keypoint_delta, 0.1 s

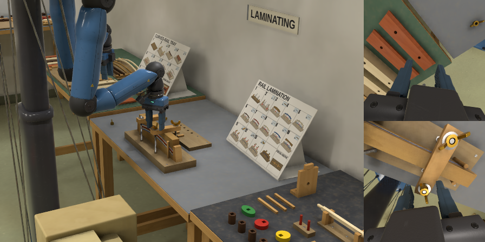R -98 785 1978, 0 100 0, 89 0 -45, 44. L -356 738 2522, 4 99 9, -40 10 -91, 44. Base. Camera 935, 0 36 93, 100 -1 0

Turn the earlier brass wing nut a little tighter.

R500501500535499482463499518 L500500500 B500500500
